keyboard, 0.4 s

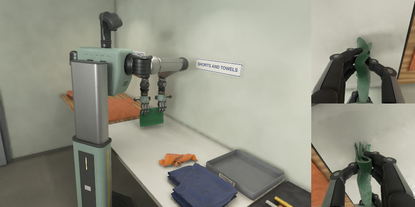R 72 573 1658, 1 100 0, 39 -1 -92, 8, tips 0 -11 143, 23 10 145, 0 15 147, -23 10 145. L -72 574 1591, 0 100 1, -39 -1 92, 8, tips 0 12 143, 23 -10 145, 0 -15 147, -23 -10 145. Base. Camera 722, 1 30 95, 100 -5 0

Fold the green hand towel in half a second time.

R> d5 r3 w7 e9 x8 index 0 -1 0 ring 0 -1 0 L> a3 r4 w32 e10 x8
